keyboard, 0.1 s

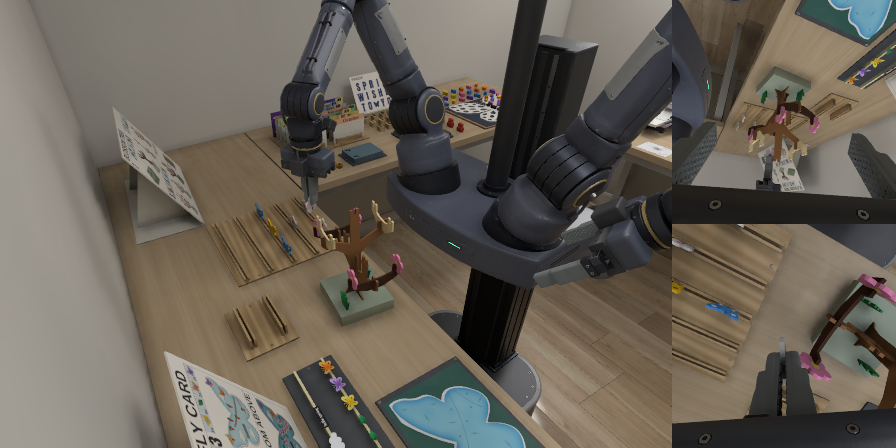R -78 519 837, 0 100 0, 88 0 -48, 4. L 310 417 486, -52 73 44, -64 0 -77, 110. Base. Camera 731, -2 58 81, 100 4 0

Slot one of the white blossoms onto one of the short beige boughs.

R> d2 r7 s8 e4 x4
